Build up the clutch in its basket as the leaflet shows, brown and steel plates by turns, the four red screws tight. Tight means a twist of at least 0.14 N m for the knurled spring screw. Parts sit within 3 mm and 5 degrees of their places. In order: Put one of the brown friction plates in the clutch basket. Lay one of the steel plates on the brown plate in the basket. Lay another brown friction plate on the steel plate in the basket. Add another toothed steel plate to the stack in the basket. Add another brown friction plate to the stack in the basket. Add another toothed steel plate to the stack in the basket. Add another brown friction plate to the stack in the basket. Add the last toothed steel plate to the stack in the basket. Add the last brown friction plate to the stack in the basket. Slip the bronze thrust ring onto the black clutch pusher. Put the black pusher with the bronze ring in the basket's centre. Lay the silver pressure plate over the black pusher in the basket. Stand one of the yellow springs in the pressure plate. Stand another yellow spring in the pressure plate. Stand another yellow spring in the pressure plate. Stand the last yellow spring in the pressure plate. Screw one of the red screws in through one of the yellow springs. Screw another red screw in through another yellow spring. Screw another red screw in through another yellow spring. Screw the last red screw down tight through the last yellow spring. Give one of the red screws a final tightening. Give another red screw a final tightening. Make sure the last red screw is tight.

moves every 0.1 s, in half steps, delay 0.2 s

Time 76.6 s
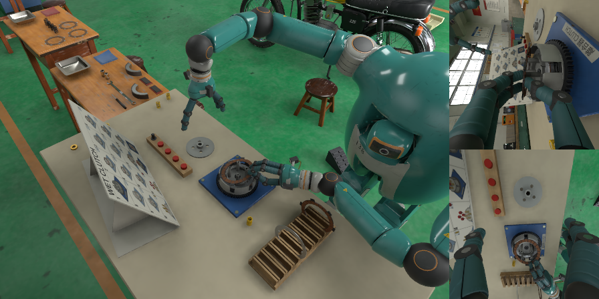C546 R485659442500600501575500566126t500425646i512574647m488574647e530611501 L524689407406516531516599497000t500507644i512493646m488493646e616669325

L500496500t500503500i500497500m500496500
Lt500506500i500494499m500494499
L500494500t500508501i500495500m500495500
L502494499t500508501
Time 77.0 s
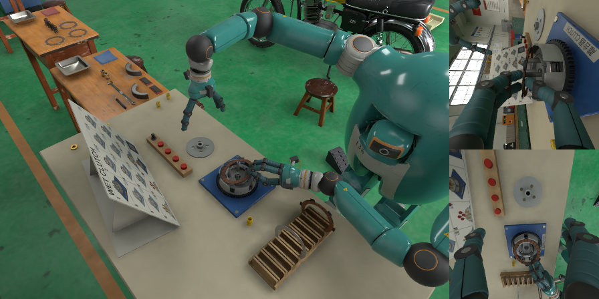C546 R485660442500600501575500566126t500425646i512574647m488574647e530611501 L524688407406516531516599497004t500510644i512490647m488489647e615668325

L506496498t500507501
L514496495t500506501
L528496491t500502501
L538494481500496497500t500499500e520494477
